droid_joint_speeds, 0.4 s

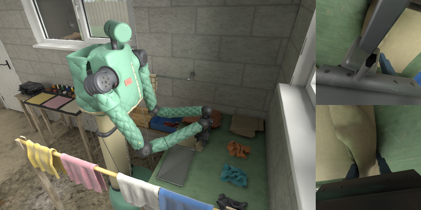R joints 22 -3 -50 81 15 -97 -40, 630 188 817, 0 0 -100, 100 0 0, 43. L joints 3 9 0 105 9 -107 -88, 631 313 869, 0 0 -100, -100 0 0, 60. Torso joints 945. Base. Camera 836 -1029 1974, -37 77 -53, 92 40 -6

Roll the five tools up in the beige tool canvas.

[0.00, 0.00, 0.00, 0.00, 0.00, 0.00, 0.00, 0.63, -0.02, 0.05, 0.08, 0.05, 0.05, -0.04, -0.05, 0.46, -0.001, 0.000, 0.000, 0.000]
